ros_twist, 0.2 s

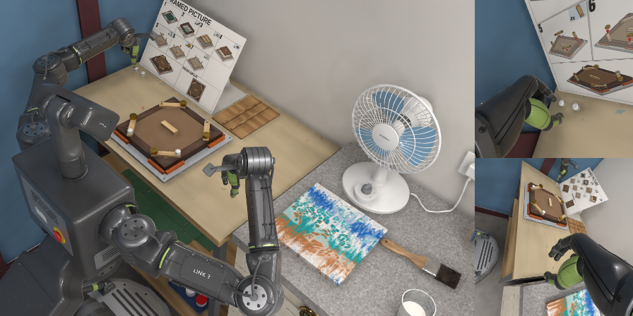R 332 -237 197, 0 -1 -100, 49 87 0, 31, tips 15 24 124, 23 70 125, 6 70 125, -10 41 66, -21 39 59. L 608 548 61, 0 -1 -100, -72 -70 1, 15, tips 15 -26 124, 15 -68 125, 6 -44 74, -10 -40 66, -21 -39 60. Base. Camera -357 -825 1191, 55 46 -70, 70 -71 8

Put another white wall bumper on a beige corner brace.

right_twist: {linear: {x: 0.002, y: 0.000, z: -0.001}, angular: {x: 0.00, y: 0.00, z: 0.00}}
right_gripper: {position: 0.031}
right_thumb: {thumb_x: 0.000, thumb_y: 0.000, thumb_z: 0.000}
right_index: {index_x: 0.000, index_y: 0.000, index_z: 0.000}
right_middle: {middle_x: 0.000, middle_y: 0.000, middle_z: 0.000}
right_ring: {ring_x: 0.000, ring_y: 0.000, ring_z: 0.000}
right_little: {little_x: 0.000, little_y: 0.000, little_z: 0.000}
left_twist: {linear: {x: 0.055, y: 0.060, z: -0.025}, angular: {x: 0.02, y: -0.01, z: 0.64}}
left_gripper: {position: 0.015}
left_thumb: {thumb_x: 0.000, thumb_y: 0.000, thumb_z: 0.000}
left_index: {index_x: 0.000, index_y: 0.000, index_z: 0.000}
left_middle: {middle_x: 0.000, middle_y: 0.000, middle_z: 0.000}
left_ring: {ring_x: 0.000, ring_y: 0.000, ring_z: 0.000}
left_little: {little_x: 0.000, little_y: 0.000, little_z: 0.000}
cmd_vel: {linear: {x: 0.000, y: 0.000}, angular: {z: 0.00}}
